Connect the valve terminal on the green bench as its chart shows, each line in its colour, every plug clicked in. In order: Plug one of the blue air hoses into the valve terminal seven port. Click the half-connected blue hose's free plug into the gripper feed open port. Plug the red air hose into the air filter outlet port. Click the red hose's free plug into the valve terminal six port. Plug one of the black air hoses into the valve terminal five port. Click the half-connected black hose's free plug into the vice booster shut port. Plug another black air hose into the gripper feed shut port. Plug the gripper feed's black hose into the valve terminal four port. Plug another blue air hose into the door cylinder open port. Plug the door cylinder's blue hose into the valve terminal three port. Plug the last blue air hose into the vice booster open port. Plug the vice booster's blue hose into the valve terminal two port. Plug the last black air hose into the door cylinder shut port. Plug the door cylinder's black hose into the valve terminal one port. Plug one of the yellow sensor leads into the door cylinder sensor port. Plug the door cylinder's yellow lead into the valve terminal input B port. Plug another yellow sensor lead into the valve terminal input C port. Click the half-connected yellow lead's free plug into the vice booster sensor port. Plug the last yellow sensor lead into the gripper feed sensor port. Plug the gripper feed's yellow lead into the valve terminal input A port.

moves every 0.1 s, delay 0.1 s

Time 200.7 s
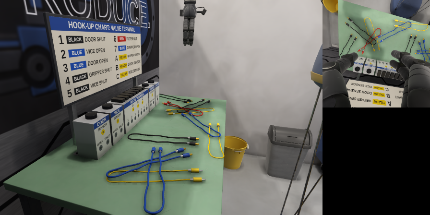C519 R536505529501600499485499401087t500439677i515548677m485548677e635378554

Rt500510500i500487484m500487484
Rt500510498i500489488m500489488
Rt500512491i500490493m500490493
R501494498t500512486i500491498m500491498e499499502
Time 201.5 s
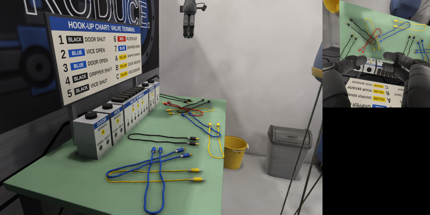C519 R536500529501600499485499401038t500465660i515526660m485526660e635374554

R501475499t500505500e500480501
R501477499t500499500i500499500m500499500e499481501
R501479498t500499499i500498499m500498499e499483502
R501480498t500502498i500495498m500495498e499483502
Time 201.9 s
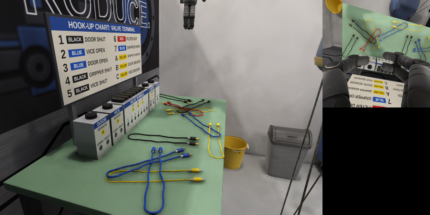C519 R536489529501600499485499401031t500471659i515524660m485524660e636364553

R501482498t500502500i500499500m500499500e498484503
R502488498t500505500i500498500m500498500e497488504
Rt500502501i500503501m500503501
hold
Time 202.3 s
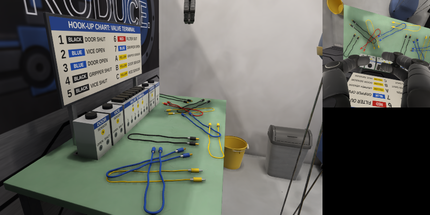C519 R536483529501600499485499401025t500474658i515522659m485522659e635357554

hold
hold
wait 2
R501498499
R502498500
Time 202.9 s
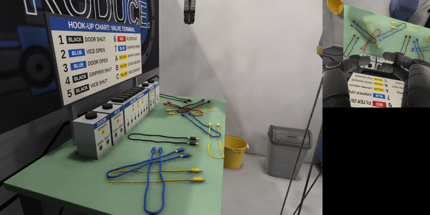C519 R536483529501600499485499401027t500474658i515524660m485524660e635356554

R503499501500501500500
R504499502
R505499502500502501500
R506499503500502501500
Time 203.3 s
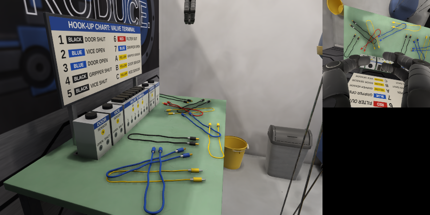C519 R537483530501600499484499401027t500474658i515524660m485524660e636357554

R507500504500502500500
R507500505500503500500e505503502
R507500505500503500500e507503502
R509500505500503501500e509505504
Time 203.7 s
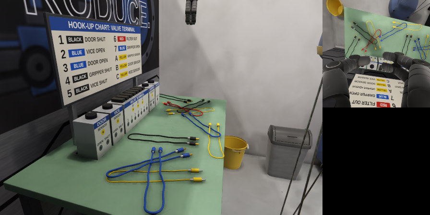C519 R539484532500600498481498402027t500474658i515524660m485524660e639358556

R510501506500504501500
R510501507500504501500
R511503508500504500500
R511503508500504500500e511507505
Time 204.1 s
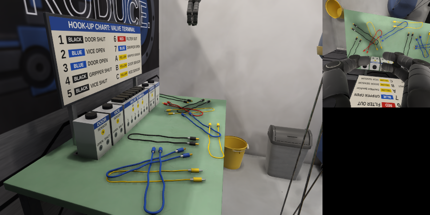C519 R542485536499600498476498403027t500474658i515524660m485524660e645360558

R512504507500505500500e513507506
R513504507500505501500e514509507
R514504507499505501500e515510507
R514506507499505500500
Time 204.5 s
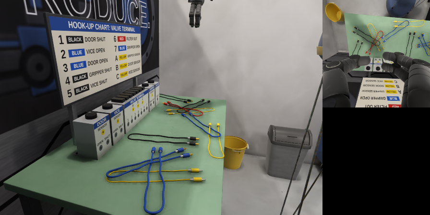C519 R546487539498600498470497405027t500474658i515524660m485524660e650363560

R514506507499505500500
R514507506499506501500
R515508506499506501500e517515508
R516510505499506500500e515513507
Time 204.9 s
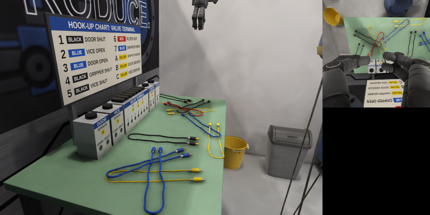C519 R552490543497600496462495408027t500474658i515524660m485524660e658368563

R515510503498505500500
R514511502498506500500
R514512502498506500500
R514513501498506500500
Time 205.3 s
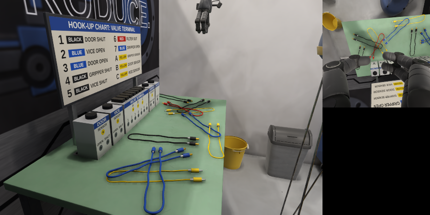C519 R558495545496600493454492411027t500474658i515524660m485524660e665374566

R515514500498506500500
R514515498498505500500
R513516496498505500500e513524509
R512516494497505500500e513527509
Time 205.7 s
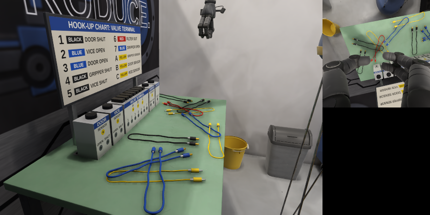C519 R564502545495599490447489416027t500474658i515524660m485524660e671381568

R511517493497505500500e512526508
R510518492497505500500e511527508
R510518490497505500500e509527507
R509519488497505499500e509527508
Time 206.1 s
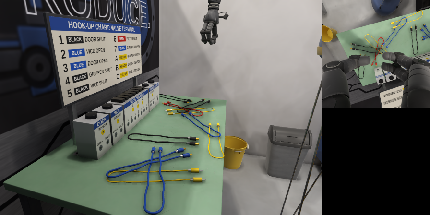C519 R568510543494599486441485421027t500474658i515524660m485524660e676392572

R508519486497504499500e505527507
R506518485497504500500e505527506
R505519482496503500500e505529506
R504518481496503499500e502528506
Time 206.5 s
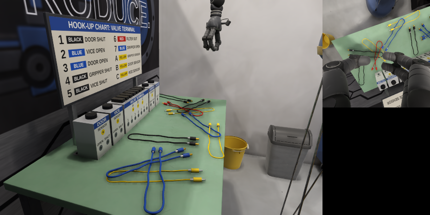C519 R571518538493598482436481425027t500474658i515524660m485524660e679403574

R503519480497503499500e498527505
R502518479497503499500e499526505
R501517477497502500500e496526503
R500516476497502500500e496524503
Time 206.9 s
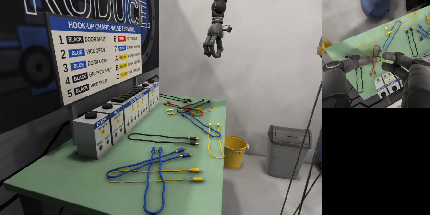C519 R572526531493597477433479429027t500474658i515524660m485524660e679415577

R500516474496501499500e493525503
R499516473497501499500e491525503
R498515472497501499500e490523503
R497514471497500499500e488522503
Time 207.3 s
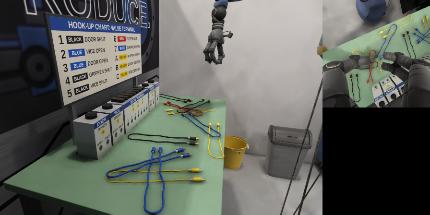C519 R571533521494596472431476432027t500474658i515524660m485524660e676427578

R496512472497500499500e487520502
R497512471498500499500
R497510470498499500500
R496509471498499500500e485517501
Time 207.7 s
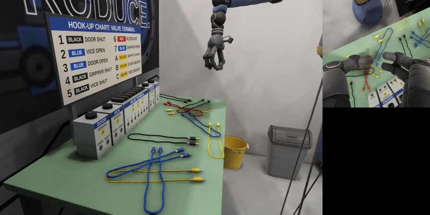C519 R569540510495595469430474433027t500474658i515524660m485524660e669437579

R496508471499499499500e481515501
R495507471499498499500e479514500
R495507468499498499500e478514500
R495506468499498499500e476513499
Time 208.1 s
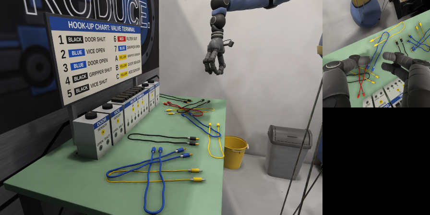C519 R568544499496594467431474433027t500474658i515524660m485524660e661444579

R497505472500498499500e479509499
R498504474500498500500e480506498
R498503474500497500500e480507498
R498502475500497500500e479507497
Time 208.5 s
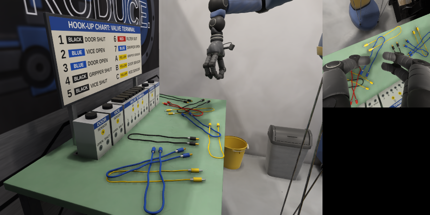C519 R565547486499594466433474431027t500474658i515524660m485524660e650449579

R498502476501497499500e476505497
R498501477502497500500e476501497
R498500478502497500500e477499497
R498500480502497500500e479500497
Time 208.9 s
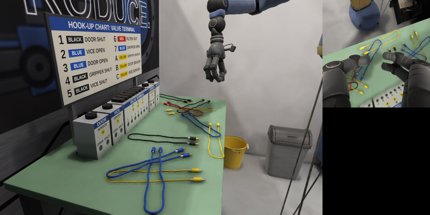C519 R564548476501595467436475427027t500474658i515524660m485524660e639452578

R499499482502497500500e479499496
R500499483502497500500e480497496
R500499484503498500500e479495496
R499499485503498500500e478495495
